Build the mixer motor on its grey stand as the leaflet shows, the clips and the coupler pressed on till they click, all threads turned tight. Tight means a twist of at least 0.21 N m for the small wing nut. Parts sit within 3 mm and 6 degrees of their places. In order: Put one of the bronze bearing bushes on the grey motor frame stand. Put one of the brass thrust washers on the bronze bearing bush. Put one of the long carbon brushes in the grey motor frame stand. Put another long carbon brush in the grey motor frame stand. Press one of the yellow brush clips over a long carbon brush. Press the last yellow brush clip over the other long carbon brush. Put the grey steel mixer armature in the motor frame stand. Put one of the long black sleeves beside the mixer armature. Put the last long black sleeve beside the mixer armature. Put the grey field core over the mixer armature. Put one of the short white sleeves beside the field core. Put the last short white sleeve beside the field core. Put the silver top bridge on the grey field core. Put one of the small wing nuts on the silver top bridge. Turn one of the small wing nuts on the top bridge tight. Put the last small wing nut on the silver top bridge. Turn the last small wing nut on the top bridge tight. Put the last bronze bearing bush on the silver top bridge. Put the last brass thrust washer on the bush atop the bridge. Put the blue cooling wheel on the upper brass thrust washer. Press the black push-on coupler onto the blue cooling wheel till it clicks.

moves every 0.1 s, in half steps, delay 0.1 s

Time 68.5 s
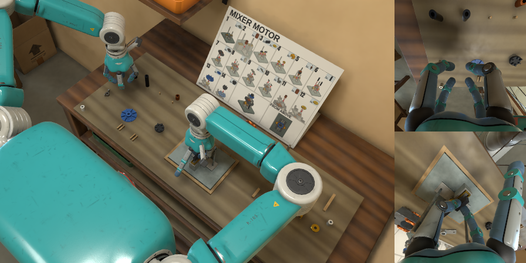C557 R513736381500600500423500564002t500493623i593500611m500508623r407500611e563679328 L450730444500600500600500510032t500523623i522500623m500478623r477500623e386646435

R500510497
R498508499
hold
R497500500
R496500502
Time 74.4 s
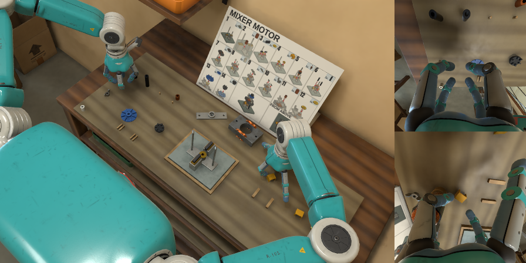C557 R571744372500600500404500474036t500475623i596500609m500525623r408500612e577685300 L450730444500600500600500510032t500523623i522500623m500478623r477500623e386646435

hold
hold
R498496499
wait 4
R498510499500508500500
R498524499500516500500
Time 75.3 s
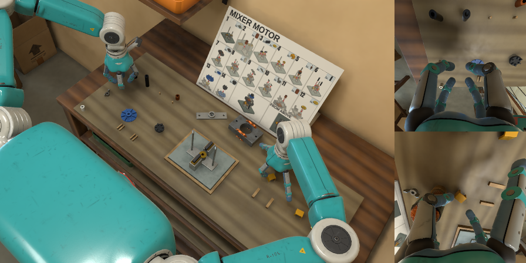C557 R571744371500600500405500468036t500475623i596500609m500525623r408500612e577685300 L450730444500600500600500510032t500523623i522500623m500478623r477500623e386646435

R498532499500512500500
R498528499
R498518499500502500500
hold
hold
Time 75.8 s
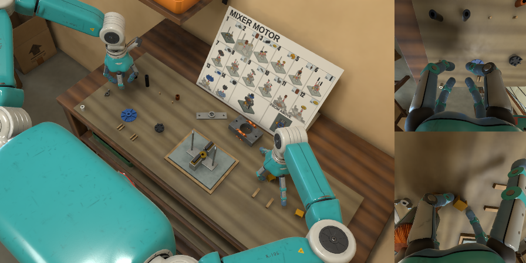C557 R570751371500600500403500476036t500475623i596500609m500525623r408500612e577688300 L450730444500600500600500510032t500523623i522500623m500478623r477500623e386646435

hold
hold
Rt500505500m500495500
hold
Rt500505500m500495500
Rt500505500m500495500
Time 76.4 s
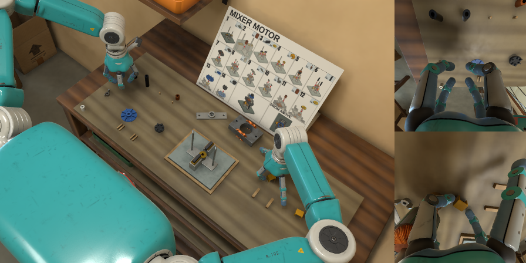C557 R571751371500600500403500476030t500479623i596500609m500522623r408500612e577688300 L450730444500600500600500510032t500523623i522500623m500478623r477500623e386646435

Rt500505500m500495500
Rt500505500m500495500
Rt500505500m500495500
Rt500504498m500494497
Rt500512493i496500503m500482490r498500498
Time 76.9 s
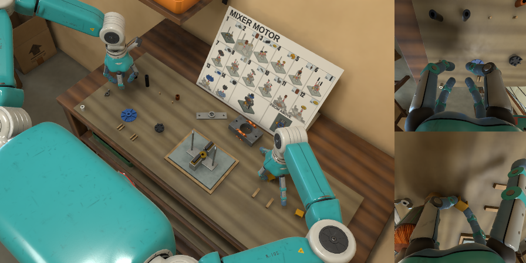C557 R571751371500600500403500476020t500484624i596500609m500517624r408500612e577688300 L450730444500600500600500510032t500523623i522500623m500478623r477500623e386646435

Rt500519488i495500504m500472481r501500501
Rt500521486i495500504m500470479r503500503
Ri495500504r504500503
Ri495500504r504500503
Ri494500504r504500503
